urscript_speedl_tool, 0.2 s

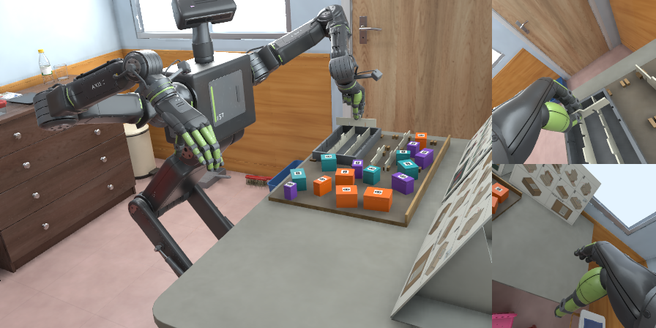R -145 407 964, 0 100 0, 80 0 -60, 96, tips 15 -12 123, 21 106 124, 4 106 125, -13 107 122, -28 104 102. L 319 554 1549, 3 100 5, -45 6 -89, 0, tips 15 -40 124, 23 -54 125, 6 -54 125, -10 -43 56, -22 -41 51. Camera 658, -4 41 91, 100 10 0

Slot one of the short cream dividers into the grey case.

speedl(in_tool([0.000, 0.000, 0.000, 0.00, 0.00, 0.00]), a=5) # right
rq_move(0) # right
set_thumb([0.000, 0.000, 0.000]) # right
set_index([0.000, 0.000, 0.000]) # right
set_middle([0.000, 0.000, 0.000]) # right
set_ring([0.000, 0.000, 0.000]) # right
set_little([0.000, 0.000, 0.000]) # right
speedl(in_tool([-0.006, 0.000, 0.039, -0.02, -0.04, 0.23]), a=5) # left
rq_move(255) # left
set_thumb([0.000, 0.000, 0.000]) # left
set_index([0.000, 0.000, 0.000]) # left
set_middle([0.000, 0.000, 0.000]) # left
set_ring([0.000, 0.000, 0.000]) # left
set_little([0.000, 0.000, 0.000]) # left
